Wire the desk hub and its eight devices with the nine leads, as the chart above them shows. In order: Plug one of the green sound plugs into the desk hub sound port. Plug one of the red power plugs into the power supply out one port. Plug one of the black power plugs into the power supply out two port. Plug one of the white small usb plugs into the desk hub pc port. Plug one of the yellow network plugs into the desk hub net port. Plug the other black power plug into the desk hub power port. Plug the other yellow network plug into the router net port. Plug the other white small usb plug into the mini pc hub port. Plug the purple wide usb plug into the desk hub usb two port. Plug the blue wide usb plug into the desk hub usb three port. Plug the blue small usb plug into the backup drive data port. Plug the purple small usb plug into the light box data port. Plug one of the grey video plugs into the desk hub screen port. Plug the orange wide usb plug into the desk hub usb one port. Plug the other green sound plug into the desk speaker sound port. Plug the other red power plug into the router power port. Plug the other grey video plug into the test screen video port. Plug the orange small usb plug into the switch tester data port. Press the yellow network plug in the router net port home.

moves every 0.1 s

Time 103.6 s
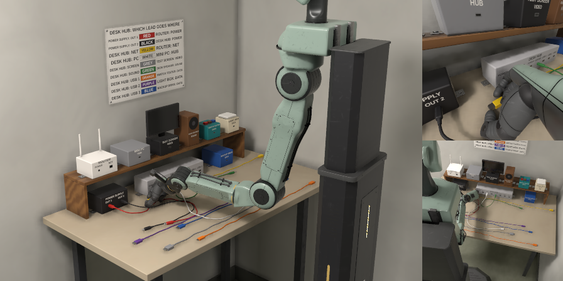C519 R432752785439578508505493600020t522529629i523584630m508553590r486548580e543707707

R503509498500495499500
R506509497499490499500
R510509497499487499500m500499500
R513508496499484499500
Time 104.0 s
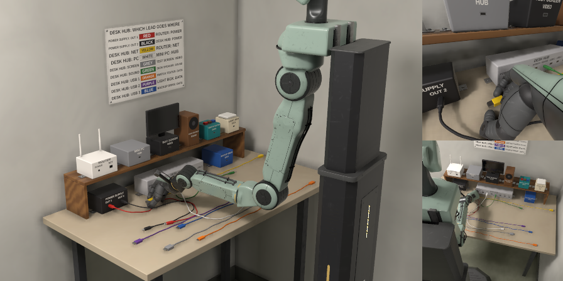C519 R433753783440580499488492599020t524529629i523584630m508552589r486548579e546708707

R515508495499483499500r501501501
R515507495499483499500m500500501
R515507495499483499500
R514507495499483499500t497499500i499500500
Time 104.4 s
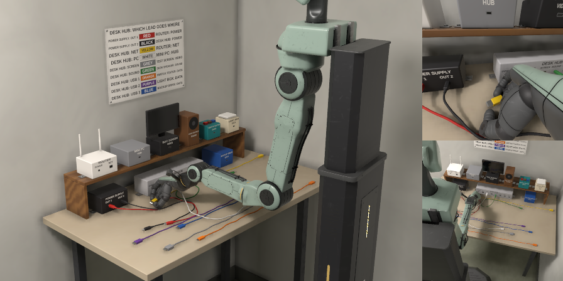C519 R438753781444582485464493593019t525530628i523584630m508552590r487548580e550708707

R512506495499485500500
R511506496499488500500t495497501
R508506497
R505506498499498501500t495497501
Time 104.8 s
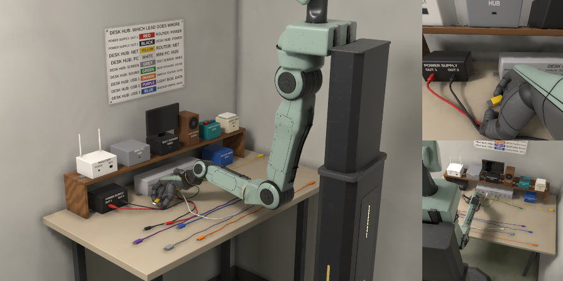C519 R441753780448582478452493587019t524530628i522584631m508552590r487548580e551708708

Rt494496501r500501500
hold
R504506499
R506505503499499500500t494495501i500499500
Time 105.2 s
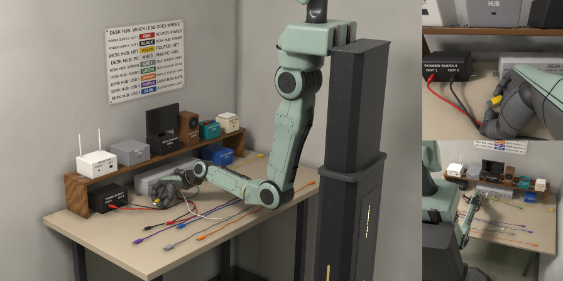C519 R441753780447582478452493587019t524530629i522584631m508552590r487549579e551708708

R510505506t493495500
R513505503r499500501
R513505498t493496500
R510505496
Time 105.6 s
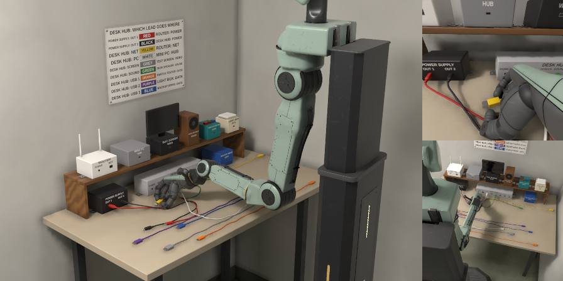C519 R444753780447582477452493587019t523530628i523584631m508552590r486549580e552709707

Rt493495501r500500501
hold
Rt492494501
Rt494492501i500499500r501500500
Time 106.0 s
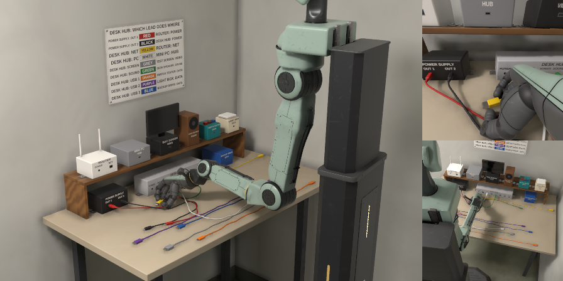C519 R445753780447582477452493587018t523530628i523584631m508552590r486549580e553709707

R505497500500497500500t498499501i501496500
R505487503500494500500t499503501i501495500
R504483508500490500500t500507500i501495500
R503486511500485500500t501500499i500498499m500500499
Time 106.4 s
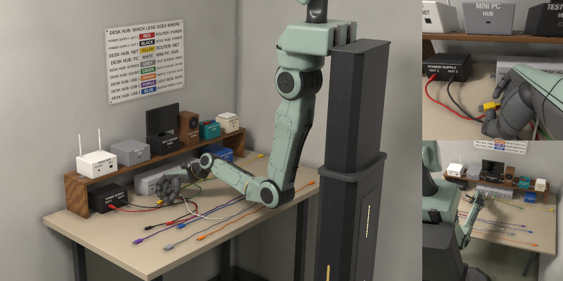C519 R446748782451582472443493582013t522533629i524578631m508552590r487549580e551708710

R503492513500482500500i500499500
R504495514500482500500t500500499i500498500
R504495514500482500500t500503500
R504495513500482500500t500504500i500499500m500500501
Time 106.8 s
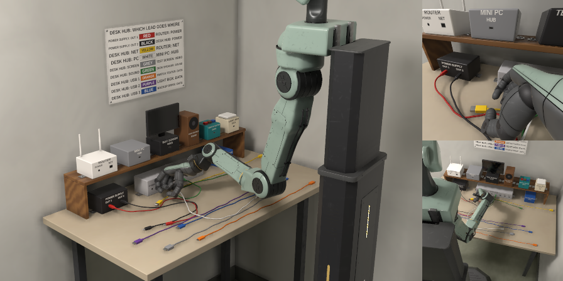C519 R448745787460582460422493562012t522533628i524577630m508552589r487549580e546705722

R503496511500484500500t500501500i500499500
R502498509500488499500t500503499i500496498m500500498r500500498
R502499505500493499500t500501500i499500500m500501500r500499500
R501499502t500501500i500499500
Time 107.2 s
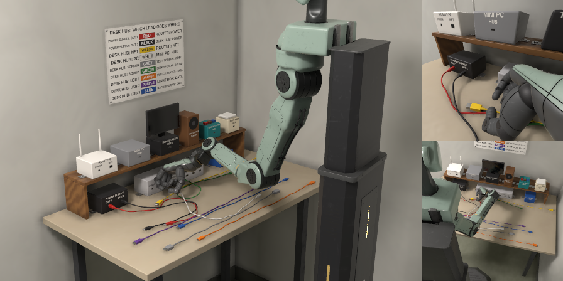C519 R450745790467583454413493550009t523536628i524575630m508552589r487548579e541701732

Rt500500501i500502501m500500501r500500501
hold
hold
R496503493500499500500
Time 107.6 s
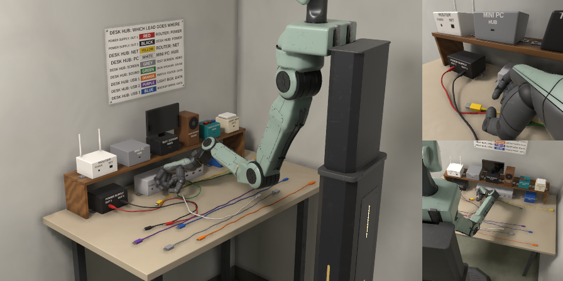C519 R449744790468583454413494550009t522536629i524576630m508552589r487548580e541701732

R490507485
R487511481501499500500
R488513482501499500500
R492513487500499500500
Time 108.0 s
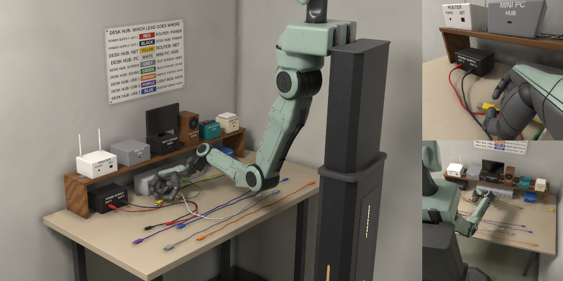C519 R445749783469583454412493548009t522536629i524576630m508552589r487548580e540702729

R497513495
R499509499
hold
hold
Rt500501500
